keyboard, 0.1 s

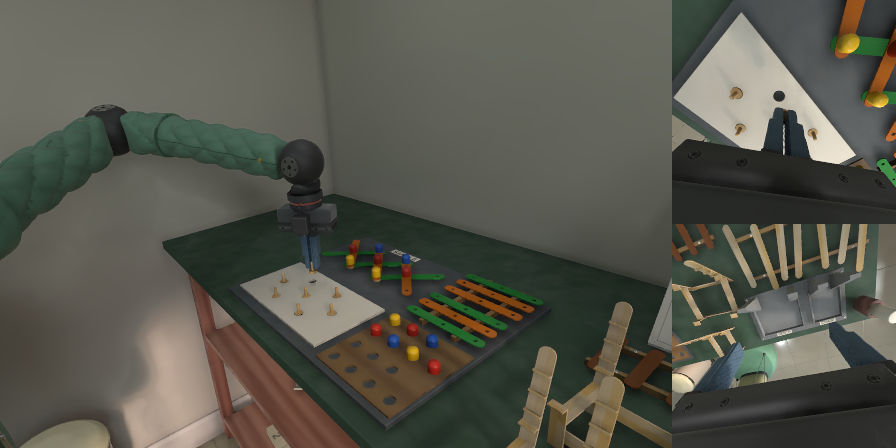R 345 167 148, 0 100 0, 55 0 -84, 110. L -79 357 777, 0 100 0, 96 0 -30, 4. Base. Camera 422, -3 34 94, 100 9 0

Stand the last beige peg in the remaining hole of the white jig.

R> w1 L> a1 f4 w2 q1 x4
